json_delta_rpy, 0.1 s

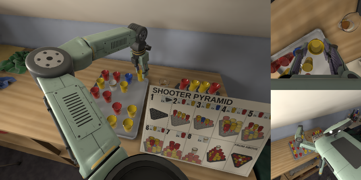R 802 101 107, 15 -9 -98, -51 -86 0, 46. Base. Head 12 48. Camera 233 17 585, 66 14 -74, 21 -98 0

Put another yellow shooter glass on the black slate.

{"arm": {"position": {"x": -2.5, "y": -16.3, "z": 10.0}, "grip": 0.32}}
